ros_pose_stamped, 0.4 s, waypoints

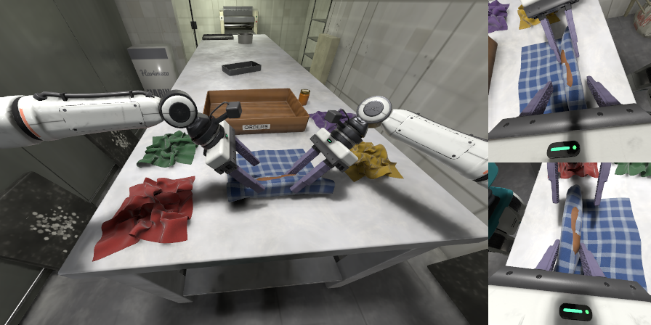R 460 -147 42, -17 61 -78, 99 8 -15, 49. L 455 -36 81, 5 -62 -79, -100 -7 -1, 87. Base. Head 0 45. Camera 152 0 429, 71 0 -71, 0 -100 0
right_pose: {position: {x: 0.4596, y: -0.1467, z: 0.0417}, orientation: {x: -0.656, y: -0.678, z: -0.168, w: 0.288}}
right_gripper: {position: 0.0493}
left_pose: {position: {x: 0.4551, y: -0.0359, z: 0.0805}, orientation: {x: 0.689, y: -0.647, z: 0.241, w: 0.220}}
left_gripper: {position: 0.0873}
base: {forward: 0.0000, left: 0.0000, turn_left: 0.000}
head: {pan: -0.001, tilt: 0.784}

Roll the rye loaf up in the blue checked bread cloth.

right_pose: {position: {x: 0.4628, y: -0.1469, z: 0.0435}, orientation: {x: -0.674, y: -0.636, z: -0.078, w: 0.367}}
right_gripper: {position: 0.0429}
left_pose: {position: {x: 0.4457, y: -0.0373, z: 0.0792}, orientation: {x: 0.653, y: -0.672, z: 0.327, w: 0.125}}
left_gripper: {position: 0.0843}
base: {forward: 0.0001, left: 0.0000, turn_left: 0.000}
head: {pan: -0.003, tilt: 0.783}
